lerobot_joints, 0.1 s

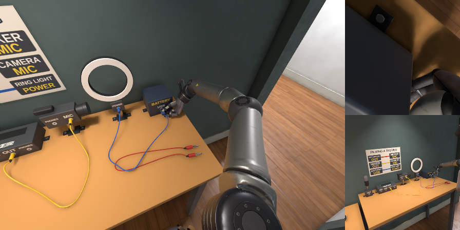R joints 100 66 56 59 150 70 -84, 543 -356 34, 46 86 -22, -23 -13 -97, 3, tips 10 32 104, 21 47 105, 5 48 106, -9 36 47. Torso joints 715. Base. Head -40 46. Camera 112 -55 549, 53 -45 -72, -64 -77 0
{"j1.pos": 99.8, "j2.pos": 66.1, "j3.pos": 56.2, "j4.pos": 58.5, "j5.pos": 150.2, "j6.pos": 70.3, "j7.pos": -83.7, "grip.pos": 3, "thumb_x.pos": 9.6, "thumb_y.pos": 32.3, "thumb_z.pos": 103.9, "index_x.pos": 21.1, "index_y.pos": 46.5, "index_z.pos": 104.6, "middle_x.pos": 4.8, "middle_y.pos": 48.4, "middle_z.pos": 105.9, "ring_x.pos": -8.7, "ring_y.pos": 35.8, "ring_z.pos": 47.2, "t1.pos": 715.0, "forward.pos": 0.0, "left.pos": 0.0, "turn_left.pos": 0.0, "pan.pos": -40.0, "tilt.pos": 45.7}

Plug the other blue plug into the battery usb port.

{"j1.pos": 98.8, "j2.pos": 64.4, "j3.pos": 56.6, "j4.pos": 55.8, "j5.pos": 151.2, "j6.pos": 71.0, "j7.pos": -84.4, "grip.pos": 0, "thumb_x.pos": 17.1, "thumb_y.pos": 63.3, "thumb_z.pos": 86.9, "index_x.pos": 17.2, "index_y.pos": 35.4, "index_z.pos": 99.6, "middle_x.pos": 4.1, "middle_y.pos": 27.7, "middle_z.pos": 93.2, "ring_x.pos": -8.7, "ring_y.pos": 35.8, "ring_z.pos": 47.1, "t1.pos": 715.0, "forward.pos": 0.0, "left.pos": 0.0, "turn_left.pos": 0.0, "pan.pos": -40.0, "tilt.pos": 45.7}
